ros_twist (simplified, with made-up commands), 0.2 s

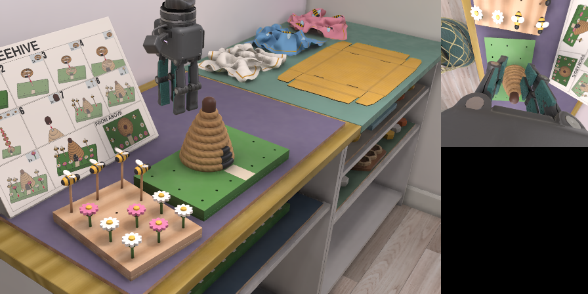R 741 -129 976, -1 0 -100, 86 -51 0, 37. Camera 350 752 1414, 28 -83 -49, -94 -35 5

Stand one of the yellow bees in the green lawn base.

twist: {linear: {x: 0.054, y: 0.209, z: -0.043}, angular: {x: 0.03, y: -0.02, z: 1.14}}
gripper: {position: 0.037}
